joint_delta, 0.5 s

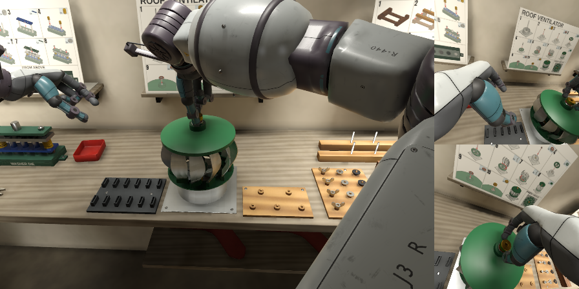R joints 147 26 -95 102 -106 81 -102, 763 60 244, 0 1 -100, 100 2 0, 16, tips 12 33 153, 34 82 156, 9 56 87. L joints 130 89 -78 132 73 -53 92, 651 318 268, 33 -63 -70, -90 -45 -2, 40, tips 21 -17 154, 21 -99 155, 9 -54 93. Torso joints 310. Base. Camera 196 -264 574, 75 36 -55, 41 -91 -3

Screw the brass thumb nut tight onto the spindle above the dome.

R500500500500500500500484t499516499i503484498m500500500 L500500500500500500500501t500500500i500499500m500500500 B500500500
